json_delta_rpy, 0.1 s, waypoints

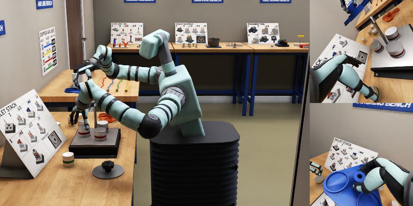R 541 85 290, -2 57 -82, 100 4 0, 24, tips 12 21 104, 18 57 105, 3 58 105. L 515 326 172, 0 0 -100, -68 73 0, 81, tips 13 10 103, 18 -89 104, 3 -90 105. Base. Camera 225 1801 707, -2 -96 -28, -100 2 0

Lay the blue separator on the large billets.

{"right": {"position": {"x": -47.4, "y": 47.3, "z": -0.7}, "rotation": {"roll": -0.1, "pitch": 0.0, "yaw": 4.6}, "grip": 0.13, "thumb": {"thumb_x": 1.1, "thumb_y": 10.1, "thumb_z": -1.9}, "index": {"index_x": -0.4, "index_y": -7.1, "index_z": -1.6}, "middle": {"middle_x": 0.2, "middle_y": -3.7, "middle_z": -1.0}}, "left": {"position": {"x": 0.0, "y": -0.1, "z": 0.1}}, "base": {"forward": 0.1, "left": 0.0, "turn_left": 0.0}}
